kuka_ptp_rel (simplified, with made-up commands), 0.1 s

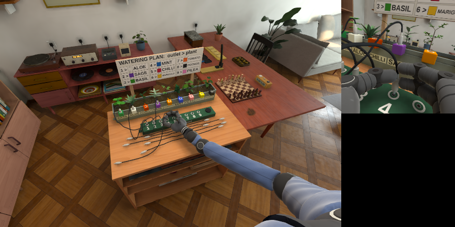R joints 21 33 -54 85 15 3 124, 898 -98 88, 86 51 -7, 51 -85 11, 1, tips 0 -13 159, 15 8 160, -15 12 162. Torso joints 904. Base. Camera 135 -18 920, 68 -10 -73, -14 -99 0

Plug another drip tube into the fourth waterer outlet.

PTP_REL {A1 -0.04, A2 -0.17, A3 0.01, A4 -0.34, A5 0.02, A6 0.25, A7 -0.06}
GRIP(0.0)
